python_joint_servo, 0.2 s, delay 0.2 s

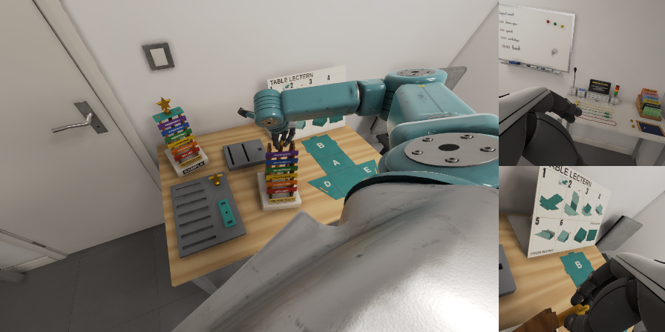R joints 60 72 -75 119 46 -106 132, 370 -442 1023, 0 0 -100, 6 -100 0, 12, tips 15 32 124, 21 59 125, 4 60 125. L joints 26 119 -5 138 -118 89 -22, 382 484 1344, 75 14 -64, 15 -99 -4, 96, tips 15 12 123, 21 -106 124, 4 -106 125. Torso joints 427. Base. Head -42 51. Camera 91 -51 1479, 47 -42 -78, -67 -75 0
right.servo_j([1.051, 1.264, -1.308, 2.085, 0.811, -1.853, 2.301])
right.gripper.move(0.012)
right.move_thumb(0.015, 0.032, 0.124)
right.move_index(0.021, 0.059, 0.125)
right.move_middle(0.004, 0.060, 0.125)
left.servo_j([0.457, 2.070, -0.092, 2.401, -2.062, 1.560, -0.383])
left.gripper.move(0.096)
left.move_thumb(0.015, 0.012, 0.123)
left.move_index(0.021, -0.106, 0.124)
left.move_middle(0.004, -0.106, 0.125)
torso.move(0.427)
base.move(0.000, 0.000, 0.000)
head.move(-0.729, 0.887)

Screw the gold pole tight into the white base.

right.servo_j([0.967, 1.584, -1.353, 2.258, 0.598, -1.167, 1.616])
right.gripper.move(0.017)
right.move_thumb(0.015, 0.030, 0.124)
right.move_index(0.021, 0.062, 0.125)
right.move_middle(0.004, 0.062, 0.125)
